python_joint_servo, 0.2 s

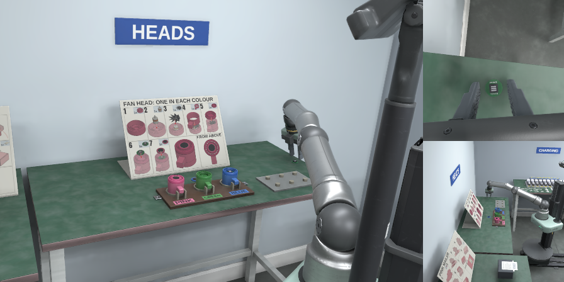R joints 54 69 4 24 -18 76 55, 466 -645 35, -7 -29 -96, -97 25 0, 38. Torso joints 381. Base. Camera -229 933 644, 56 -76 -32, -79 -61 6
arm.servo_j([0.934, 1.209, 0.070, 0.420, -0.310, 1.333, 0.953])
arm.gripper.move(0.038)
torso.move(0.381)
base.move(0.000, 0.000, 0.000)

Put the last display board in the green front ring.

arm.servo_j([0.935, 1.204, 0.067, 0.468, -0.309, 1.292, 0.965])
arm.gripper.move(0.028)
